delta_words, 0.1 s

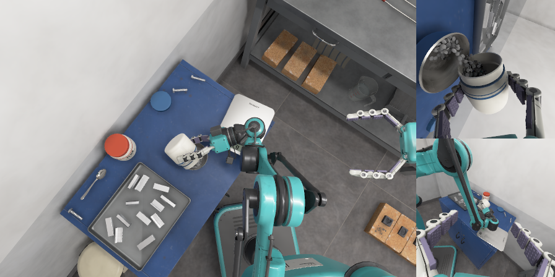R 327 631 102, -91 41 4, 4 -1 100, 116. L -87 927 127, -94 22 -26, -2 -79 -62, 88. Camera 1030, 0 98 18, 100 0 0

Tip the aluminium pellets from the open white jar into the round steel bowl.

R tipaway 0 L right 6 up 2 near 1 tipaway 3 tipleft 2 close 10
